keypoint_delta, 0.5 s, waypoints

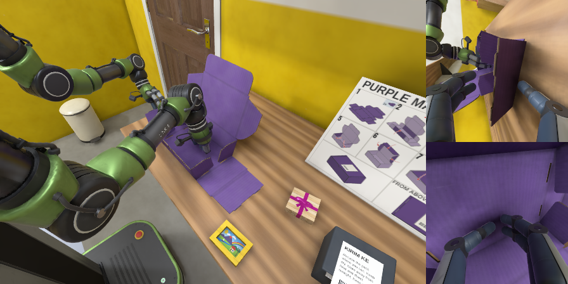R -65 530 511, -9 90 43, -55 -40 73, 9, tips 0 -11 143, 12 14 147, -12 15 147. L -231 496 679, 61 29 -74, -18 96 23, 72, tips 0 45 145, 12 -44 147, -12 -44 146. Base. Camera 1371, -2 71 70, 100 3 0

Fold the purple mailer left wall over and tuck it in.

R499509500505504493494495508t500489506i500499500m500500500 L500501500500504502502495500t500500500i500500500m500500500 B500500500
